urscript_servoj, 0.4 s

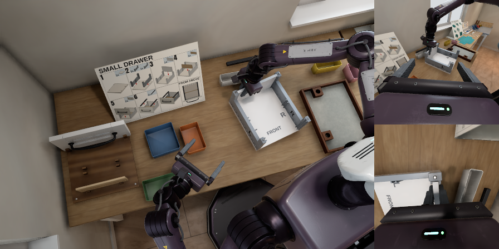R joints 97 31 -121 86 -54 12 -119, 531 -138 91, 2 17 -98, 100 -8 0, 12. L joints -36 41 46 139 -68 31 -133, 337 182 313, 35 -90 -27, -93 -36 0, 110. Torso joints 785. Base. Camera 177 360 1261, 28 -17 -94, -51 -86 1
servoj([1.6893, 0.5422, -2.1180, 1.5012, -0.9356, 0.2163, -2.0683]) # right
rq_move(228) # right
servoj([-0.6224, 0.7241, 0.7963, 2.4259, -1.1824, 0.5449, -2.3142]) # left
rq_move(0) # left
set_torso([0.785])
set_base([0.000, 0.000, 0.0000])

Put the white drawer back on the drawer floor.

servoj([1.6873, 0.5393, -2.1191, 1.5001, -0.9361, 0.2147, -2.0671]) # right
rq_move(186) # right
servoj([-0.6223, 0.7239, 0.7975, 2.4268, -1.1829, 0.5453, -2.3131]) # left
